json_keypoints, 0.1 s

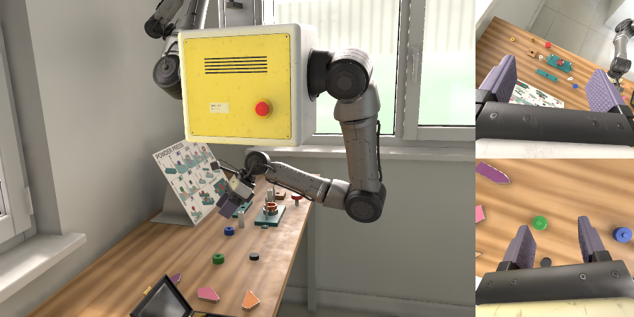R 98 138 150, -32 54 -78, 86 51 1, 58. L 419 361 615, 33 -75 -57, -91 -40 0, 94. Base. Camera -1009 -395 620, 89 39 -25, 39 -92 -4
{"right": {"points": [135.6, 73.3, 243.8, 64.1, 117.8, 149.8, 131.3, 157.9, 150.3]}, "left": {"points": [379.2, 450.6, 684.0, 367.0, 337.5, 615.3, 471.3, 383.6, 615.6]}, "base": [0.0, 0.0, 0.000]}

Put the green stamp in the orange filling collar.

{"right": {"points": [101.2, 80.4, 210.3, 25.3, 117.5, 116.5, 88.3, 163.9, 116.5]}, "base": [-0.2, 0.0, 0.000]}
